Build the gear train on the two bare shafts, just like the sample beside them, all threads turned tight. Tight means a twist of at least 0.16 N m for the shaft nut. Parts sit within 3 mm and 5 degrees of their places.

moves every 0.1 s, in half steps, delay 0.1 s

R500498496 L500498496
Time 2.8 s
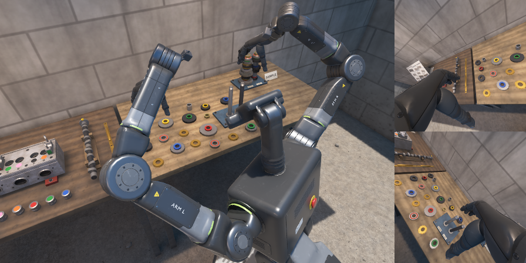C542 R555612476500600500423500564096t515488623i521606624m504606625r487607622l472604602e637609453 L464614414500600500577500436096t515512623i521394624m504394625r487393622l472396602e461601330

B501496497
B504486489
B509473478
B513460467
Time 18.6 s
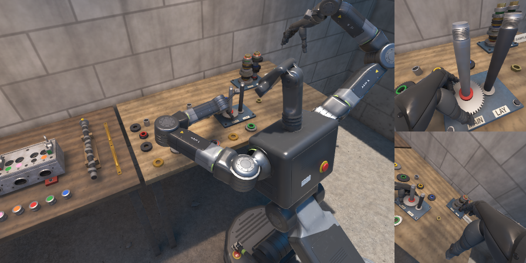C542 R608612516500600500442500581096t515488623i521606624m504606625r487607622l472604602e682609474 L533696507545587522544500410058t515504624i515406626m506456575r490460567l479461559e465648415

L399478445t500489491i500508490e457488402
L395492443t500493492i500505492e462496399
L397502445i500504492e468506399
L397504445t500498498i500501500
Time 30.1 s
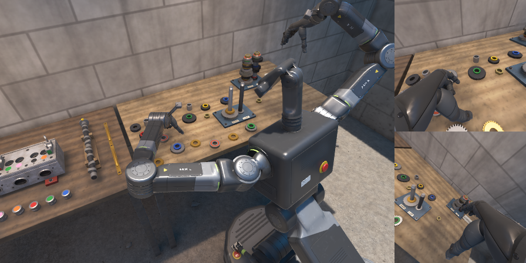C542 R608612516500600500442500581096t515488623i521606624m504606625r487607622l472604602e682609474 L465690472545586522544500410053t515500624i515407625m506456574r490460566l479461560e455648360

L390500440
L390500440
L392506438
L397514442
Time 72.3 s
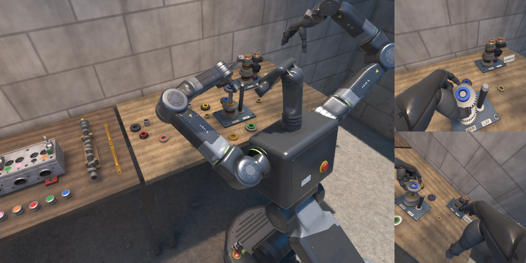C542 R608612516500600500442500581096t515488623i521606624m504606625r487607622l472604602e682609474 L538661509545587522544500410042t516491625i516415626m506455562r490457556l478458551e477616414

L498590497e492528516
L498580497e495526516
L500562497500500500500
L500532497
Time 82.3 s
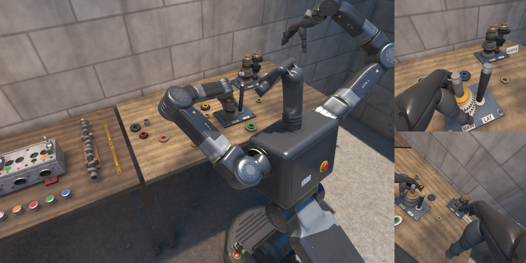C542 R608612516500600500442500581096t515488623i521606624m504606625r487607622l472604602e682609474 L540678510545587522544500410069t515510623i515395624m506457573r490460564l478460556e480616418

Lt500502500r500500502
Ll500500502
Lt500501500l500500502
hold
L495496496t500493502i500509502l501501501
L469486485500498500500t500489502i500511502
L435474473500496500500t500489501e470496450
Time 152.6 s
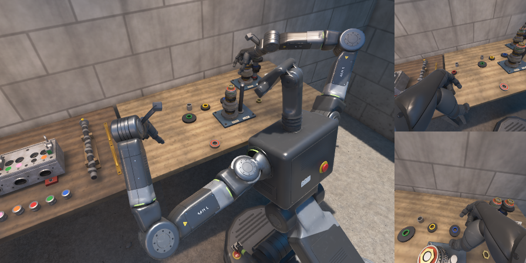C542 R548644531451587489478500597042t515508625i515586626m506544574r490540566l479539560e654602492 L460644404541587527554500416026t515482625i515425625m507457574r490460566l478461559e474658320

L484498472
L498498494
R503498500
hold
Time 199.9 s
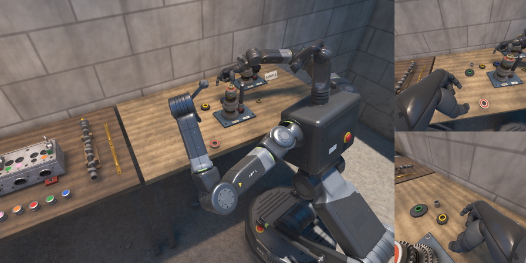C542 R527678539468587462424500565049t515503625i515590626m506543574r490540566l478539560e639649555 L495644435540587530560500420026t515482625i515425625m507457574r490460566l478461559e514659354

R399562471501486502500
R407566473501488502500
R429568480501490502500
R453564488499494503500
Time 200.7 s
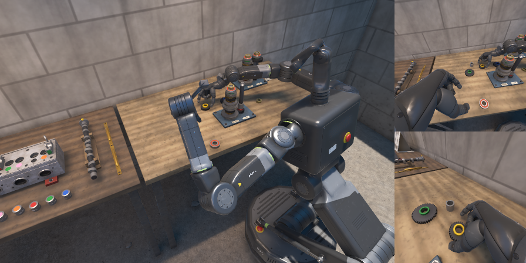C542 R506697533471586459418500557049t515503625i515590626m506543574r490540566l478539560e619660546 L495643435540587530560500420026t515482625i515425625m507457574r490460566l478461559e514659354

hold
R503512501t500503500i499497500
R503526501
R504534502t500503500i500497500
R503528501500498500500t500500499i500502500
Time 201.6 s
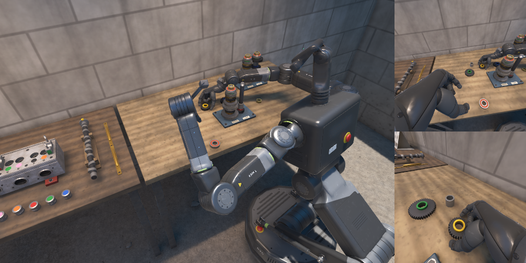C542 R506704533472586459417500556043t516507624i515586626m506544574r490540566l478539560e620663546 L495644435540587530560500420026t515482625i515425625m507457574r490460566l478461559e514659354

Rt500517499i501485499m500500497r500500497l501500497
Rt499498500i500501500m500500501r500500501l500500501
Rt499491500i500507500l500500502
Rt499490500i500508500
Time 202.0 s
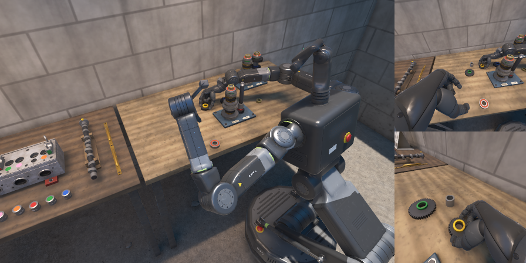C542 R506704533472586458417500556034t516514624i515582626m506544573r490540565l479539559e620663546 L495644435540587530560500420026t515482625i515425625m507457574r490460566l478461559e514659354

Rt499493499
Rt499502500i500499500
Rt499505500i500497500
Ri500496500
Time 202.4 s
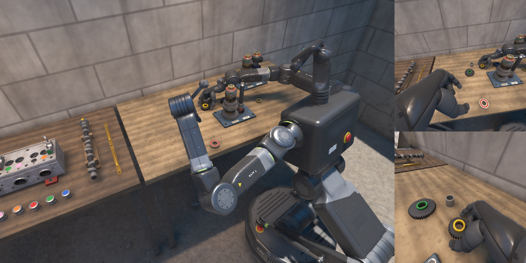C542 R506704533472586458417500556043t516507624i515586626m506544574r490540566l479539560e620663546 L495644435540587530560500420026t515482625i515425625m507457574r490460566l478461559e514659354

Rt500505500i500496500
Ri500496500
Rt499504500i499496500
Rt499504500i500496500
Rt499504500i500495500
Ri500495500
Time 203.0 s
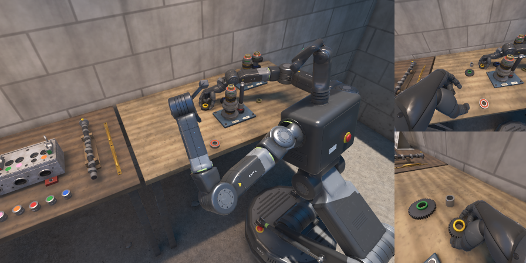C542 R506704533472586458417500556033t516514624i515580626m506544574r490540566l479539560e620663546 L495644435540587530560500420026t515482625i515425625m507457574r490460566l478461559e514659354

Rt500504500i500500499
Ri500496499
Rt500512498i501487498m500500497r500500498l500500498
Rt500520497i502479497r500500497
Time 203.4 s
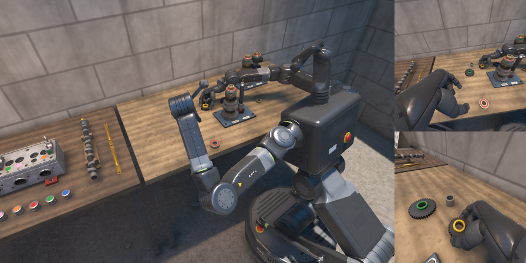C542 R506704533472586458417500556031t516515624i515578625m506544574r490540566l479539559e620663546 L495644435540587530560500420026t515482625i515425625m507457574r490460566l478461559e514659354

Rt500522496i502479496m500500497l501500497
Rt500523496i502478496m500500497r500500497
R502492499m500500497r500500497l501501497
R503480501m500500497r500500497
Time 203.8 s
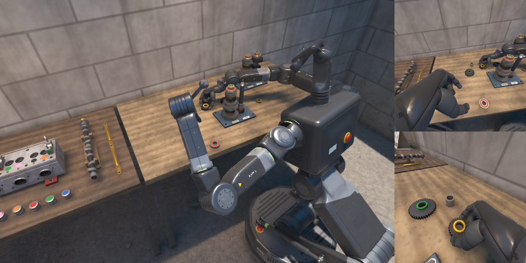C542 R506703533472586458417500556030t515515624i515576625m506544569r491540562l479539556e620663546 L495644435540587530560500420026t515482625i515425625m507457574r490460566l478461559e514659354

R509454499500502500500t501523495m500500497r500500497l500500498
R519424499500504500500i503478495m500500497r500500497l500500498
R535402498501508502500
R548394497500512500500m500500497r499501498l500501498
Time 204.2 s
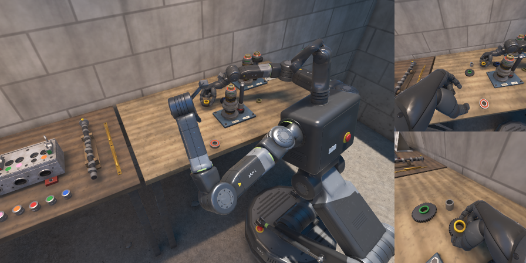C542 R509692533471587459419500558030t514516624i515577625m506544566r491540559l479540553e622657548 L495644435540587530560500420026t515482625i515425625m507457574r490460566l478461559e514659354

R560396496500514500500e545434521
R566398495500514500500e550432517
R570402494500516500500m500501498r500501499l500501499
R572400493500516500500
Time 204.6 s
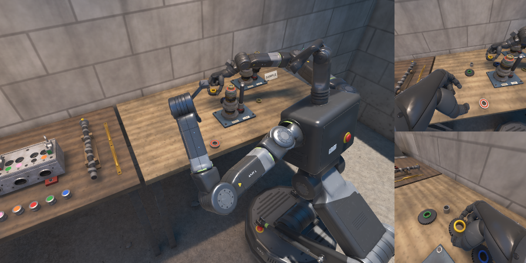C542 R520673532466586463425499566030t514516624i515577625m507544563r490541557l478541552e632644552 L495643435540586530560500420026t515482625i515425625m507457574r490460566l478461559e514659353

R574406489499518498500
R577410485499520498500t503522496r500501499l500500499
R581416477500522500500
R587426469500524500500
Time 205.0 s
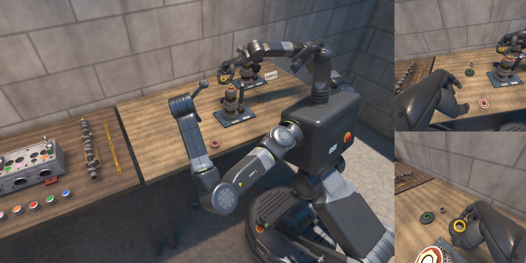C542 R534656529462587467435500576030t515516624i515577625m507545562r490542556l478542551e643633552 L495644435540586530560500420026t515482625i515425625m507457574r490460566l478461559e514659353

R593442455500530500500
R593462445499534498500
R582490446499530498500
R562510459499524498500
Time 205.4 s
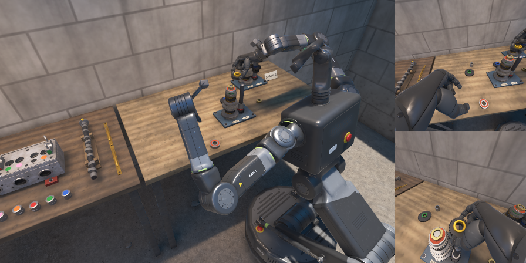C542 R551648520456586476451500587030t516516624i515577625m507545562r490542556l478542551e651624551 L495643435540586530560500420026t515482625i515425625m507457574r490460566l478461559e514659353

R535514477
R515506490500506500500
hold
hold
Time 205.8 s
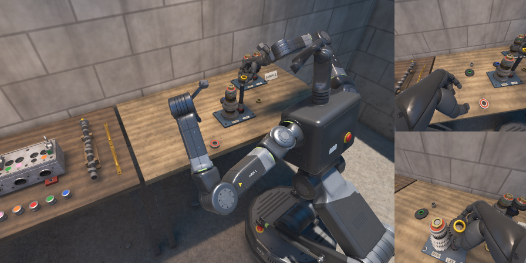C542 R555650517454586479457500590030t516516624i515577625m507545562r490542556l478542551e652623550 L495644435540587530560500420026t515482625i515425625m507457574r490460566l478461559e514659353

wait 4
R502496499
hold
hold
hold
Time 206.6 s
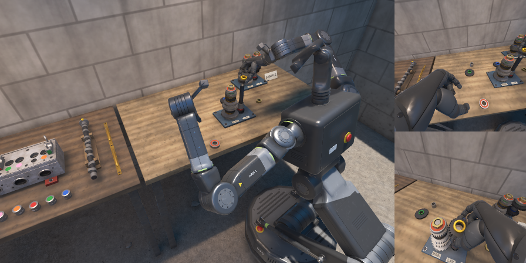C542 R555650517454586478457500590030t516516624i515577625m507545562r490542556l478542551e651623550 L495644435540587530560500420026t515482625i515425625m507457574r490460566l478461559e514659353

R503508501e501496497
R500520500
R498532501
R500538500
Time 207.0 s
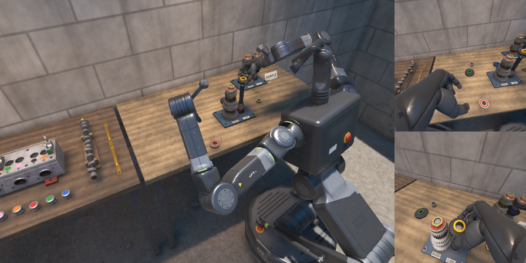C542 R554654517454586478457500590030t516516624i515577625m507545562r490542556l478542551e651624550 L495644435540587530560500420026t515482625i515425625m507457574r490460566l478461559e514659354

R503558501
R504580499
R503600501
R503606501
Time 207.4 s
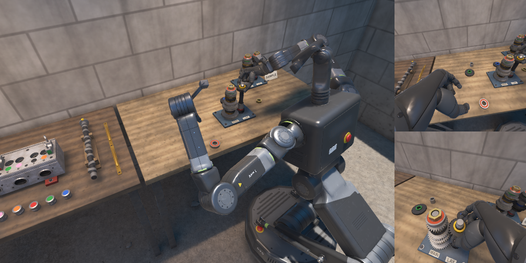C542 R554668517454586479457500590030t516516624i515577625m507545562r490542556l478542551e650631553 L495643435540587530560500420026t515482625i515425625m507457574r490460566l478461559e514659354

R504594499
R503574498
R503542498
hold
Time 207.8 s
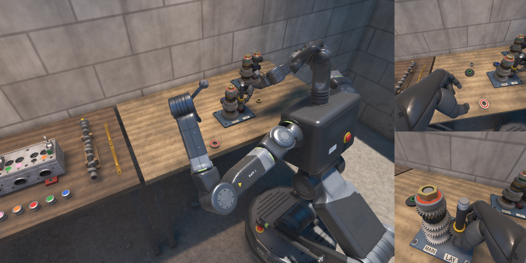C542 R554684517454586478457500590030t516516624i515577625m507545562r490542556l478542551e648640555 L495644435540587530560500420026t515482625i515425625m507457574r490460566l478461559e514659354

hold
R503498501
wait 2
Rt500512498i501489498
Rt500501500i500500501
Rt500499500i500501500
Rt500499500i500501500
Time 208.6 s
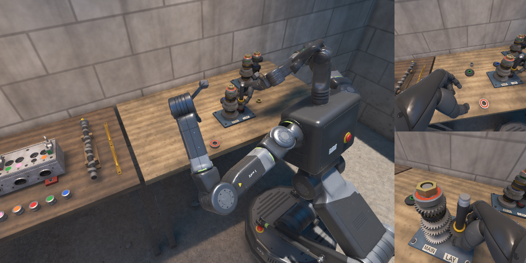C542 R554684517454586479457500590033t516514624i515579626m507545562r490542556l478542551e648640555 L495644435540587530560500420026t515482625i515425625m507457574r490460566l478461559e514659354

Rt500498500i500501500
Rt500497500i500502500
Rt500492500i500508500m500499504r500500503l500499503
Rt500488500i500512500m500498507r500499503
Rt499486500i500515500m500499508r500498507l501498506
Rm500500506r500499505
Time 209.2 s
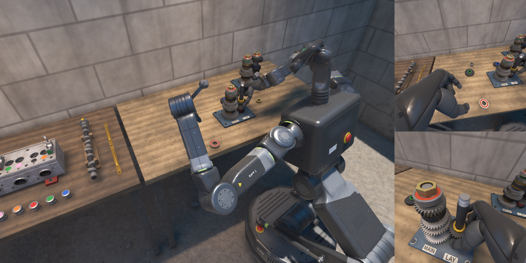C542 R554684517454586479457500590048t516504625i515589626m507543568r490541559l478540553e648640555 L495644435540587530560500420026t515482625i515425625m507457574r490460566l478461559e514659354

Rt500495500m500500505r500500504l500500503
Rr500500502l500500502
R517490511500498500500r500500502
R538478532r500500502e560488508
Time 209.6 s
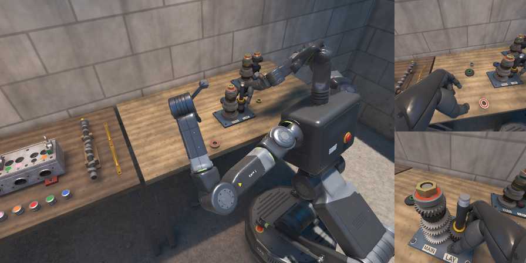C542 R554684517455586478457500590059t515496625i515597626m506543574r490540564l478539558e649640556 L495644435540587530560500420026t515482625i515425625m507457574r490460566l478461559e514659354

R541482562500492500500l501500501
R517506587500486500500
R480530600500484500500
R449544596500484500500
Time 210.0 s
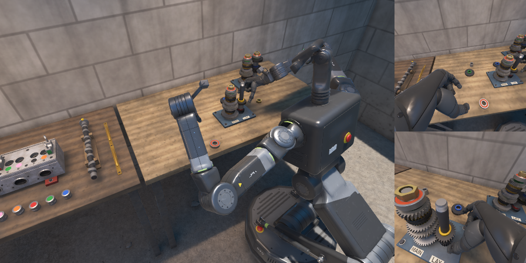C542 R559683530456587476451500587059t515496625i515597626m506543574r490541566l479539559e663643557 L495643435540587530560500420026t515482625i515425625m507457574r490460566l478461559e514659354

R424542581500482500500
R406528565500478500500
R410526545501478502500e435514495
R434538527501482502500
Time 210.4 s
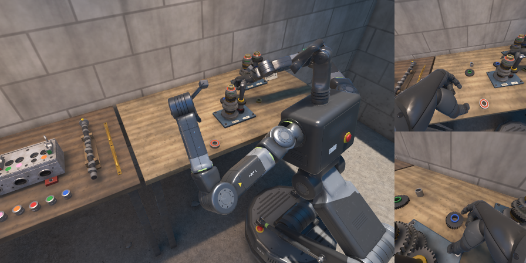C542 R544691545460587470440501580059t515497625i515597626m506543574r490541566l479539559e655648558 L494644435540587530560500420026t515482625i515425625m507457574r490460566l478461559e514659354

R463544513501490502500
hold
R497506499501498502500
hold
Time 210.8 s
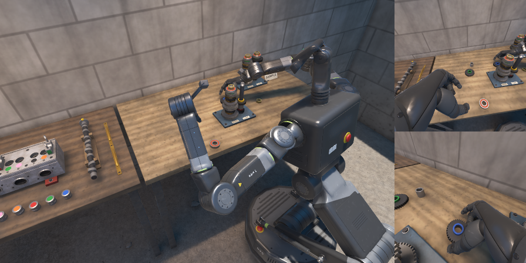C542 R537697548462587467435500576059t515497625i515597626m506543574r490541566l479539559e651651558 L495644435540587530560500420026t515482625i515425625m507457574r490460566l478461559e514659354

hold
R502512499t500502500i500499500
R502526499t500504500i500497500
R502532499t500504500
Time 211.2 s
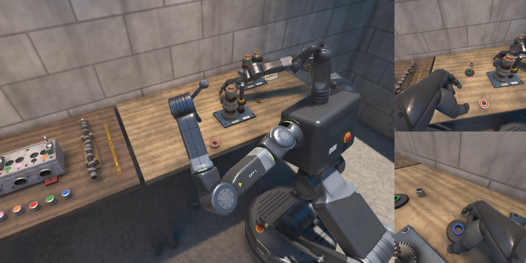C542 R537699548462587468435500576057t515498625i515596626m506543574r490541566l479539559e650652558 L495644435540587530560500420026t515482625i515425625m507457574r490460566l478461559e514659354

R502526499t499503500i500497500
R502516499i501500500
Rt500508501i500493501m500500499r500500499l500500499
Rt500499500i500501500m500500501r500500501l500500501
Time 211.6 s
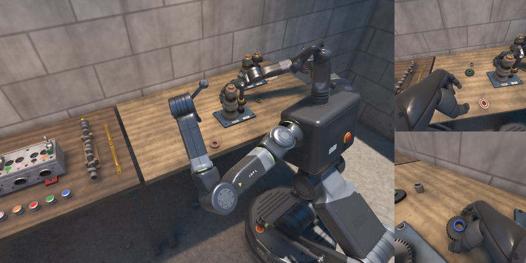C542 R537704548462587467435500576053t515501625i515593626m506543574r490541566l479539559e650655558 L495644435540587530560500420026t515482625i515425625m507457574r490460566l478461559e514659354

Rt500507500i500494500m500500499r500500499l500500499
Rt500514500i501488500m500500497r500500497l500500498
Rt500521499i501480500
Rt499498499i500505499m500500502r500500502l500500502
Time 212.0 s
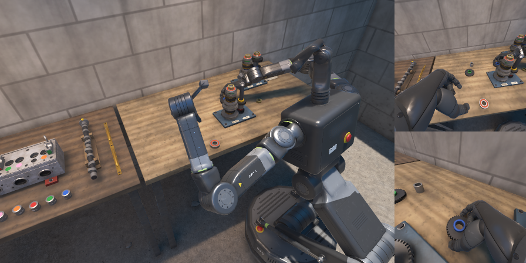C542 R537703548462587467435500576040t516509625i516585626m507543572r490541564l479539558e650655558 L495644435540587530560500420026t515482625i515425625m507457574r490460566l478461559e514659354

Rt499501499i500500499m500500503r500500503l500500502
Rt500511499i501489499m500501500r499500500l501500500
Rt500522498i501478498m500500497r500500497l501500497
Rt500524497i501477497
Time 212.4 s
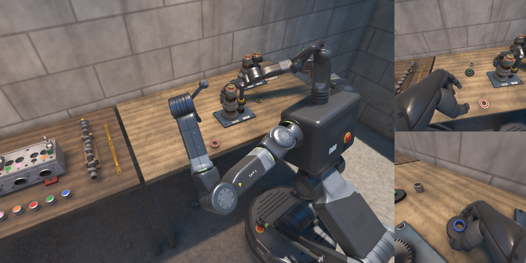C542 R537704548462587467435500576039t516510624i516584626m507544572r490540565l479539558e650655558 L495644435540587530560500420026t515482625i515425625m507457574r490460566l478461559e514659354

R503492501t501528495i502474495m500500497r500500497l501500497
R504480499500502500500m500500497r500500497
R509448499500506500500i502474496m500500497l500500498
R518414495499510503500m500500497r500500497l500500498
